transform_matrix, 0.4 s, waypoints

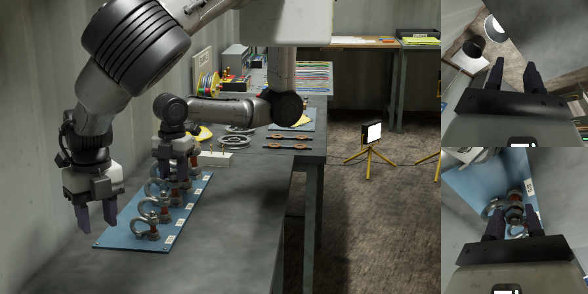R 295 -73 96, 0 0 -100, -98 21 0, 39. L 316 366 170, -1 0 -100, -72 -70 1, 38. Base. Camera -77 1221 597, 18 -94 -31, -98 -18 -2
right matrix: -0.208 -0.978 -0.003 0.295 -0.978 0.208 0.001 -0.073 0.000 0.003 -1.000 0.096; gripper: 0.039
left matrix: 0.697 -0.717 -0.005 0.316 -0.717 -0.697 -0.003 0.366 -0.002 0.006 -1.000 0.170; gripper: 0.038
base: 0.000 0.000 0.000

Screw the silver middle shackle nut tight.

right matrix: 0.417 -0.909 -0.003 0.295 -0.909 -0.417 -0.002 -0.073 0.001 0.003 -1.000 0.097
left matrix: 0.698 -0.717 -0.005 0.316 -0.717 -0.697 -0.003 0.367 -0.002 0.006 -1.000 0.170
